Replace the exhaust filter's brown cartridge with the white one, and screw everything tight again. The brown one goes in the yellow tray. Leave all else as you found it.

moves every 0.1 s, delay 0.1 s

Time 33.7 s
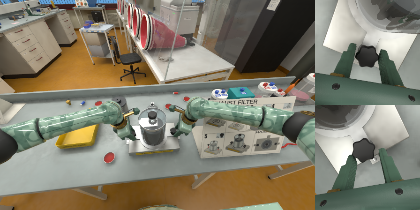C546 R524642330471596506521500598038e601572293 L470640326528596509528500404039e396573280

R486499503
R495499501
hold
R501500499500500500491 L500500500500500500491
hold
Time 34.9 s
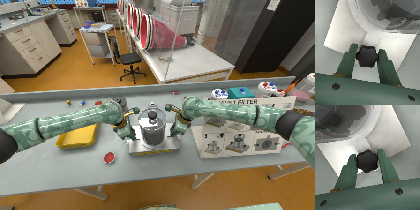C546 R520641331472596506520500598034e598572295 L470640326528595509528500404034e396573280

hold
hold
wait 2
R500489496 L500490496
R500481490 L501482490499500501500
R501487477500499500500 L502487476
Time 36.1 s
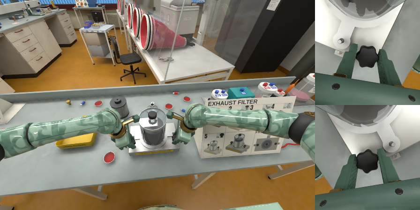C546 R521641318471596506520500598034e603573291 L471640313528596508528500404034e392574277

R500510499 L500511499
R500505499500500500516 L500505500501500500516
L500501500
L500500500500500500500
hold
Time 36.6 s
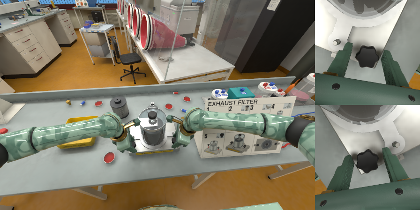C546 R521644318471596506520500598050e603574290 L471643313528596508528500404050e393575276

hold
hold
R502484500 L498491499
R504467500 L496481499
R506455500499501498500 L494473499499499500500
R507447500498503495514 L491469498499497501460
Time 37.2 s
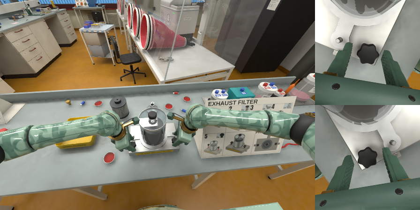C546 R522635318472596506520500598050e605568292 L470638313528596508529500404050e390571276

R507444500497504491500 L486468498497493503460
R507444500496505488500 L482468497496490504460
R502444502496507486500 L477469497495486506486
R492447504496507485500 L474471496494483507500e490469500
R474461509497505488500 L472472495494482508500
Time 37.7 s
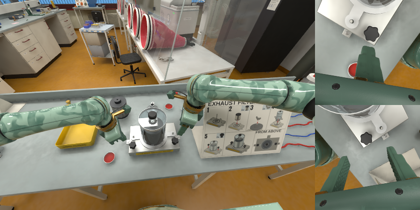C546 R525606319490599503530500595064e597545302 L460621312519598507546497411000e384558276

R458477513498503493500 L471473495494481509500
R450491514 L473476496494482508500
R449498513500501499500 L476478497496484507500
R455501511 L481482497497487507500
R465500508 L485485497498490506500
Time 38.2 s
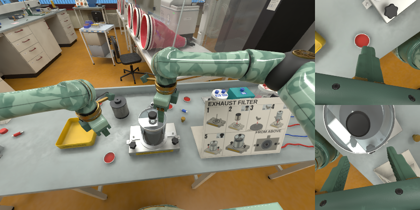C546 R502598326501600500534500594064e569539311 L446608310504600502572498431000e380545274

R481500504 L492491498498494503500
hold
R500500500 L500500500
hold
R500501500
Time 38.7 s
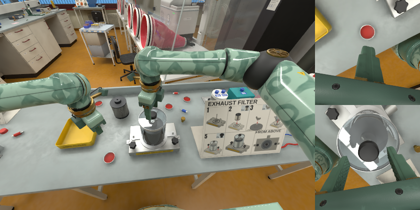C546 R495598328500600500534500594064e565539312 L443605309500600500577500436000e380543274

R500507500500499500500
R501513501
R501516501
R501516501
R501511500
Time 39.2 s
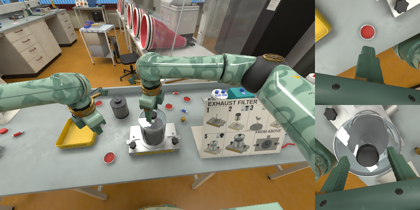C546 R495604329500600500533500594064e565544312 L443605309500600500577500436000e380543274

R500505499500500500460
R500501500500500500460
R500500500500500500462
hold
R501498500
